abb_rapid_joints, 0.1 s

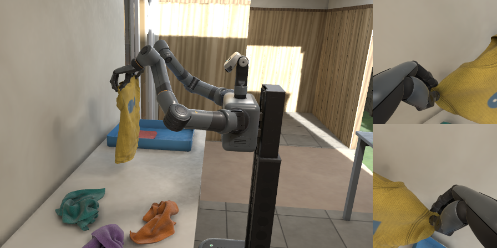R joints 82 59 -35 103 60 -97 51, 629 -171 1297, 23 0 -97, 97 -1 23, 0, tips 18 45 120, 25 62 125, 6 60 125, -13 54 121. L joints 85 56 -39 102 59 -96 54, 631 137 1291, 23 0 -97, -97 0 -23, 0, tips 17 -46 120, 25 -60 125, 6 -59 125, -13 -52 121. Torso joints 623. Base. Camera 187 1628 1605, 8 -95 -30, -100 -9 3
T_ROB_R: MoveAbsJ [81.7,59.0,-34.8,102.6,60.1,-96.7,50.7], vmax, fine, tool0;
T_ROB_R: g_MoveTo 0.0;
T_ROB_R: Set_thumb [18.3,44.7,120.4];
T_ROB_R: Set_index [24.8,61.5,125.0];
T_ROB_R: Set_middle [5.6,60.0,124.9];
T_ROB_R: Set_ring [-13.2,54.0,121.1];
T_ROB_L: MoveAbsJ [84.7,56.2,-39.1,102.4,59.2,-96.4,53.7], vmax, fine, tool0;
T_ROB_L: g_MoveTo 0.0;
T_ROB_L: Set_thumb [16.8,-46.4,120.3];
T_ROB_L: Set_index [24.7,-60.1,125.2];
T_ROB_L: Set_middle [5.6,-58.6,124.8];
T_ROB_L: Set_ring [-13.0,-52.0,121.1];
Set_torso [623.1];
Set_base [0.0,0.0,0.0];

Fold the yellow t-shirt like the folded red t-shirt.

T_ROB_R: MoveAbsJ [81.5,57.6,-36.6,99.5,56.1,-92.1,49.3], vmax, fine, tool0;
T_ROB_R: Set_thumb [21.5,67.9,108.2];
T_ROB_R: Set_index [22.9,41.0,116.6];
T_ROB_R: Set_middle [5.6,48.7,119.5];
T_ROB_R: Set_ring [-13.3,54.0,121.1];
T_ROB_L: MoveAbsJ [85.0,55.3,-41.5,99.1,56.0,-91.7,52.6], vmax, fine, tool0;
T_ROB_L: Set_thumb [21.3,-69.5,108.0];
T_ROB_L: Set_index [22.7,-38.4,116.0];
T_ROB_L: Set_middle [5.6,-47.7,119.7];
T_ROB_L: Set_ring [-13.2,-52.7,121.1];
Set_torso [624.5];
